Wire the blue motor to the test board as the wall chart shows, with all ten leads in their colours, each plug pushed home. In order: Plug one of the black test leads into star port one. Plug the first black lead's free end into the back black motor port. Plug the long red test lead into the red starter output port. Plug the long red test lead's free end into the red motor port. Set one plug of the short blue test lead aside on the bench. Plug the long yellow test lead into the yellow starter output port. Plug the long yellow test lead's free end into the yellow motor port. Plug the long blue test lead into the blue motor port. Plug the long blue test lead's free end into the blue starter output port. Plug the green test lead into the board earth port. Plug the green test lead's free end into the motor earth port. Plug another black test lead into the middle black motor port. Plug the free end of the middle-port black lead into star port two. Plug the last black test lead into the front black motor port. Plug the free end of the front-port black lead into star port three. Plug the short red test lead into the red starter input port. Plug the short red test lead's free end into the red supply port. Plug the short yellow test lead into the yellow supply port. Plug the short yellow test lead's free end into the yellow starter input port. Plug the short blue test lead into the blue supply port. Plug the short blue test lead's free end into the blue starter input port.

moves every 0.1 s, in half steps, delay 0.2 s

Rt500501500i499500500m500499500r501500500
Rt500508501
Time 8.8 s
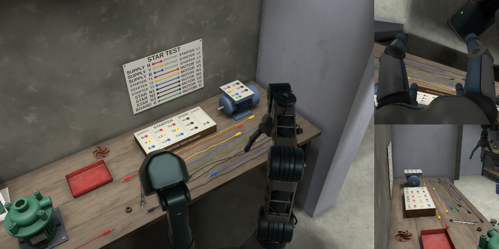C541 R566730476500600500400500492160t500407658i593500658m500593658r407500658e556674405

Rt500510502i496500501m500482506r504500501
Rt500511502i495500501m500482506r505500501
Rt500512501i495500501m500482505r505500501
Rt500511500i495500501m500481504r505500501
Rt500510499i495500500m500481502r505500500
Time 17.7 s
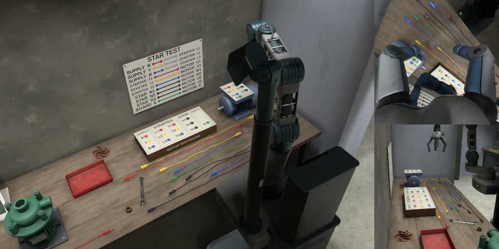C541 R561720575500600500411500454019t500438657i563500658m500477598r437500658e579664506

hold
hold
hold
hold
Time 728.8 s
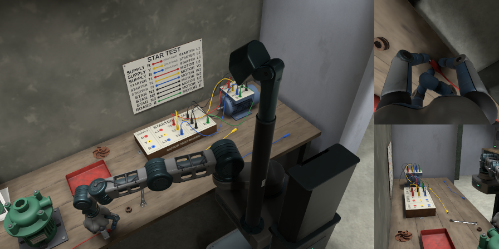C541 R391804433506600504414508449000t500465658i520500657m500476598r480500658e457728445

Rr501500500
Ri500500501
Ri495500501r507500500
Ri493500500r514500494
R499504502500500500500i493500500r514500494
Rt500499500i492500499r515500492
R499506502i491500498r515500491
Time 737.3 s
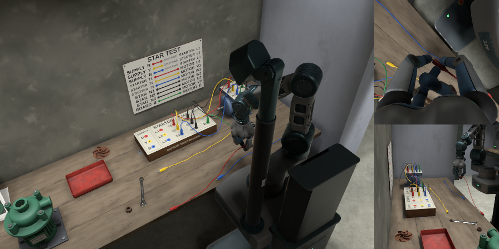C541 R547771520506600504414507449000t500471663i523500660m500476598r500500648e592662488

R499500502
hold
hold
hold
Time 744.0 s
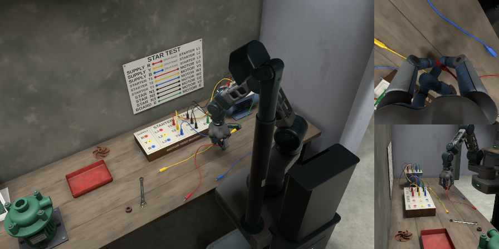C541 R522791540506600504414508449000t500482658i524500660m500476598r502500646e558673511

R475450524508532509500
R472444524508534509500
R472446524508534509500
R469446524508534512500
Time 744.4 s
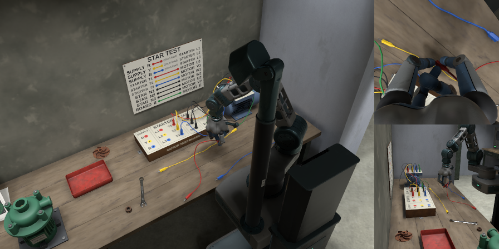C541 R518783544503600508407505464000t500482658i524500660m500476598r502500646e561670510

R468448523508534512500
R463452519507534511500
R460454516507534511500
R457458514507532514500
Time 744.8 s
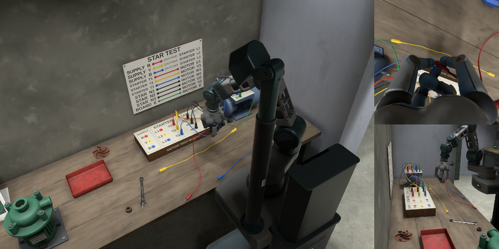C541 R511772549497599514401499489000t500482658i524500660m500476598r502500646e564668508

R456460512507532514500
R450464510506534515500
R447468508506534515500
R444472505506532515500
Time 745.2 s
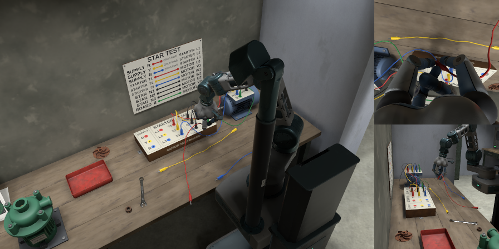C541 R502762552493598520401490513000t500482658i524500660m500476598r502500646e563667507

R441474502504532517500
R438476500504532517500
R438478500503532515500e470514498
R439482501502532517500
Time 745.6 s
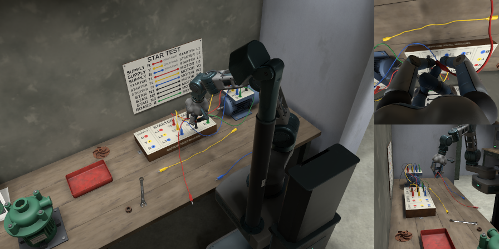C541 R490756554487596526409478536000t500482658i524500660m500476598r502500646e558668507

R444486505503532518500
R445494509503532518500
R450502510502530520500
R454510514502530520500
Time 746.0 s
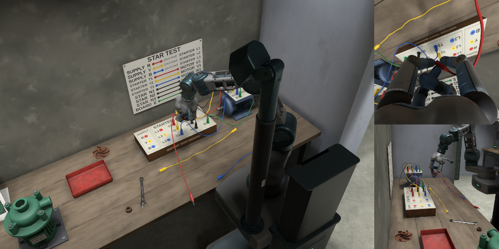C541 R477752555482593531424467556000t500482658i524500660m500476598r502500646e551670508

R458518519502530520500
R460528524502530520500
R463534526500530521500
R468540528499530523500
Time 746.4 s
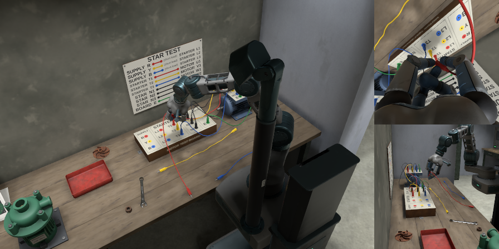C541 R467754558478590536444458571000t500482658i524500660m500476598r502500646e544673509

R472546531499530523500
R473550532499528523500
R473550532499528523500
R477548528498528524500
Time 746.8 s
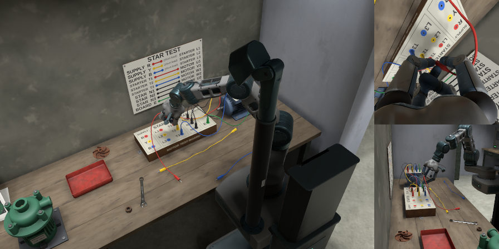C541 R459762564473587542469451582000t500482658i524500660m500476598r502500646e537678511

R482546521498528524500
R493542512498528524500e493530499
R496536505498526524500
R500526500497520519500
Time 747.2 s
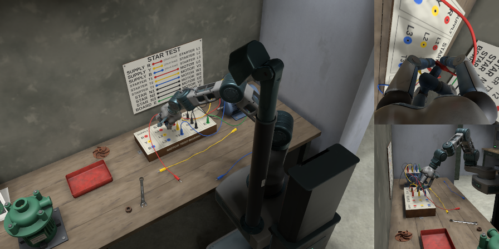C541 R454772570468582547496449586000t500482658i524500660m500476598r502500646e532685514

R501518498498512512500
R502510501499506507500
hold
R500500500
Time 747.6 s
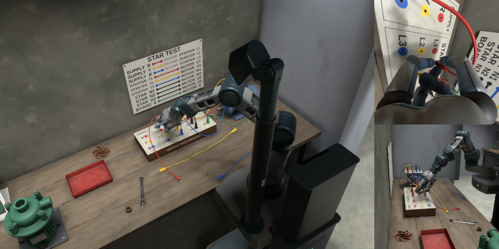C541 R453778571465579551516452586000t500482658i524500660m500476598r502500646e531689513

hold
hold
hold
hold
hold
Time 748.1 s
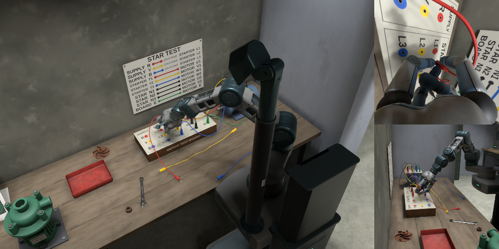C541 R453779571464578551517452586000t500482658i524500660m500476598r502500646e531689513

R490504502
R479510506498500499500
R471518510498500496500
R468522513498500496500
R480520512
R492516509
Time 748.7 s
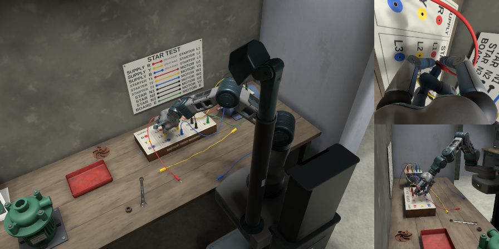C541 R449781572465579550516452586000t500482658i524500660m500476598r502500646e527691515

R501512506
R501508506
R501508506
R502506504
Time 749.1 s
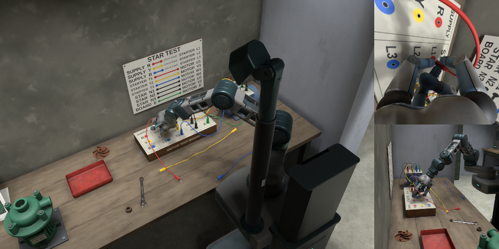C541 R447785574466580550516453587000t500482658i524500660m500476598r502500646e524695517

R500508503
R502508501
hold
hold
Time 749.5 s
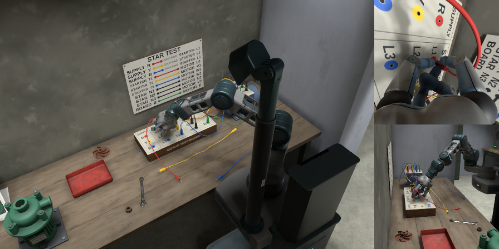C541 R447786575466580550516453587000t500482658i524500660m500476598r502500646e523695517

hold
hold
hold
hold
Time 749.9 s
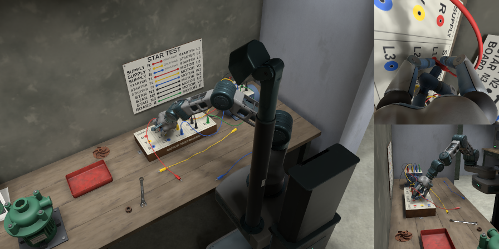C541 R447787575466580550516453587000t500482658i524500661m500476598r503500646e523696517

hold
hold
R500502500493502502500
R500502500485502503500
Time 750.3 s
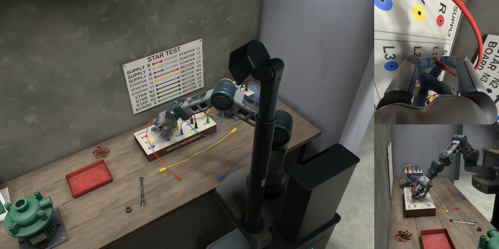C541 R447787575466580550516453587000t500482658i524500661m500476598r503500646e523696517

R502500501481500505500
R502500501479496506500
R500500503478492505500
R500500503479488503500
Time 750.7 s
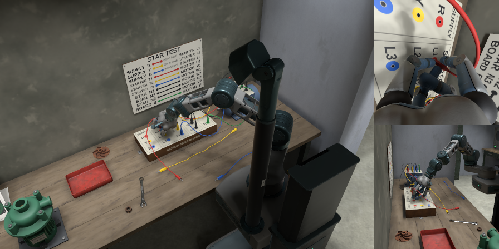C541 R447787575464583543518461590000t500482658i524500661m500476598r503500646e525695520

R502502501487484503500
R502502501496480502500
R502502501498482499500
R500502503498490499500
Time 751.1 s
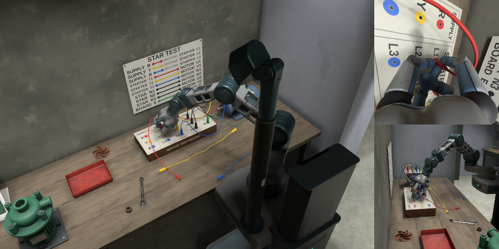C541 R447787575459586529511473596000t500482658i525500661m500476598r503500646e528695526

R498504499500506500500
R499504494500520500500
R498504493500526500500
R498504496500528500500
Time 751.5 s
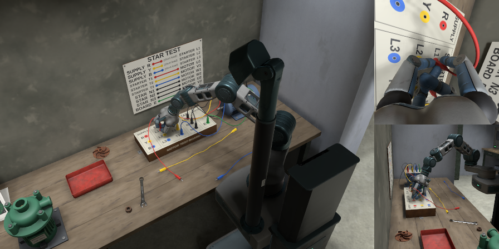C541 R447787575457587526506473596000t500482658i525500661m500476598r503500646e529695527

R497504495500530500500
R497504495498528499500
R498506496498524499500e483512489
R497506497501516498500
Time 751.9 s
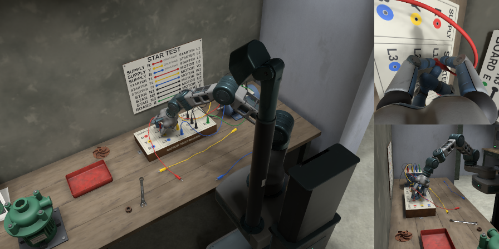C541 R447787575463586534525474593000t500482658i525500661m500476598r503500646e526695524

R500506500501498498500
R502506501500480500500
R503506505500472500500
R503506505500470500500
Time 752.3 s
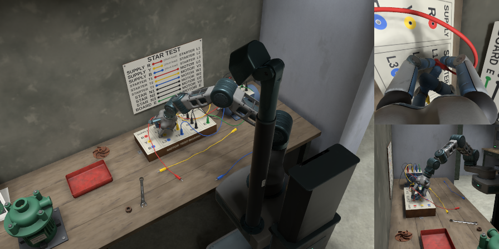C541 R446788574467587537533473591000t500482658i525500661m500476598r503500645e524696522

R502506504500478500500
hold
R500506500498506499500
R498506499498516499500t500498500
